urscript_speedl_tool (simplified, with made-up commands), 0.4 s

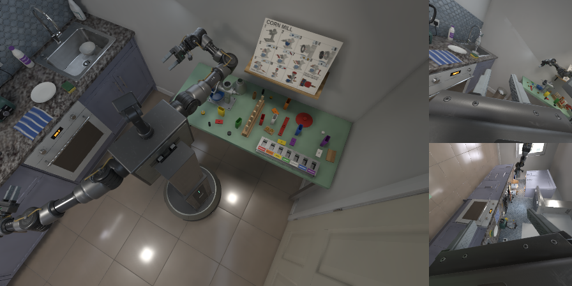R -346 1081 983, -76 28 -59, -9 -94 -33, 110. L -1120 1140 230, 14 -2 99, 96 -26 -14, 41. Base. Camera 1489, -4 92 38, 100 5 0

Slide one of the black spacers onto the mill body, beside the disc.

right: speedl(in_tool([0.020, -0.114, -0.093, 0.65, 0.24, -0.20]), a=5)
right: rq_move(0)
left: speedl(in_tool([0.000, 0.000, 0.000, 0.00, 0.00, 0.00]), a=5)
left: rq_move(161)
set_base([0.000, 0.000, 0.000])
